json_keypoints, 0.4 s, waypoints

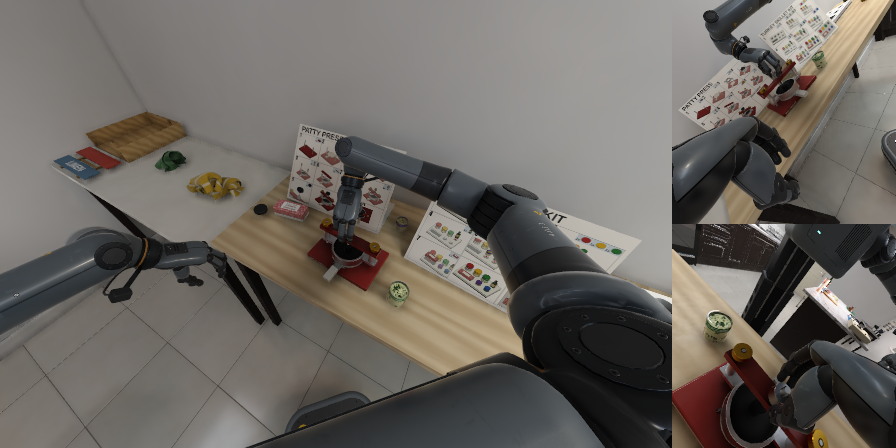R 532 -175 133, 0 0 -100, -82 57 0, 33, tips 17 22 123, 26 71 124, 6 72 125, -13 40 66. L 485 215 133, 1 -2 -100, -34 94 -2, 34, tips 17 -22 124, 26 -72 125, 6 -72 124, -13 -40 66. Base. Camera 126 -21 645, 65 -18 -74, -27 -96 0
{"right": {"points": [532.5, -175.3, 252.8, 554.2, -190.1, 132.8, 510.3, -159.7, 132.9], "thumb": [16.7, 21.8, 123.4], "index": [25.8, 71.3, 124.4], "middle": [5.6, 71.9, 124.6], "ring": [-13.1, 40.2, 66.3]}, "left": {"points": [483.6, 217.0, 252.9, 475.8, 240.3, 132.4, 494.0, 189.8, 133.4], "thumb": [16.9, -21.7, 123.5], "index": [25.8, -71.8, 124.5], "middle": [5.6, -71.8, 124.5], "ring": [-13.1, -40.0, 66.2]}, "base": [0.0, 0.0, 0.000]}

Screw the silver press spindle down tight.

{"right": {"points": [532.1, -175.4, 253.8, 549.9, -187.5, 133.8, 513.8, -162.6, 133.9], "thumb": [16.7, 23.6, 123.5], "index": [25.5, 64.6, 124.4], "middle": [5.6, 64.4, 124.7], "ring": [-13.3, 39.9, 66.5]}, "left": {"points": [483.6, 217.2, 252.9, 475.6, 240.6, 132.5, 493.8, 190.1, 133.4], "thumb": [16.9, -21.2, 123.5], "index": [26.3, -71.8, 124.5], "middle": [5.6, -71.8, 124.8], "ring": [-13.3, -39.9, 65.7]}}
